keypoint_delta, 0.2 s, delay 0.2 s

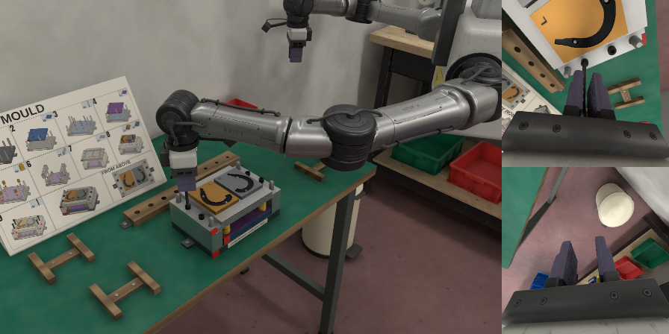R 151 567 1498, 0 100 -1, -4 1 100, 28. L -136 602 825, 2 100 2, 12 2 -99, 10. Base. Camera 754, 0 56 83, 100 -1 0

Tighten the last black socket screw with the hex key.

R500500500 L499496502505500512496500489 B500500500
